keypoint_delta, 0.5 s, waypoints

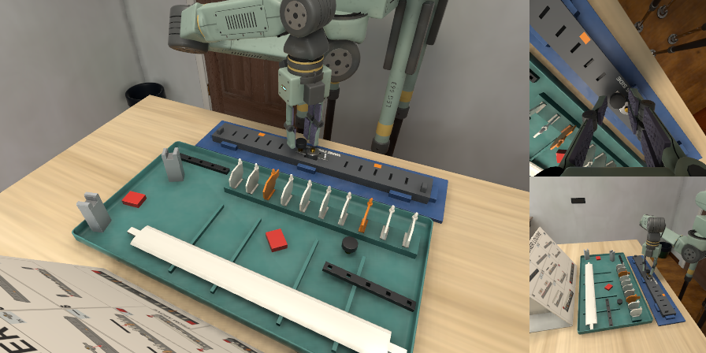R 67 402 569, 1 100 0, 91 -1 41, 34. Base. Camera 468, -2 67 74, 100 2 0

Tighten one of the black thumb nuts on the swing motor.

R501500500511499534484500465 B500500500
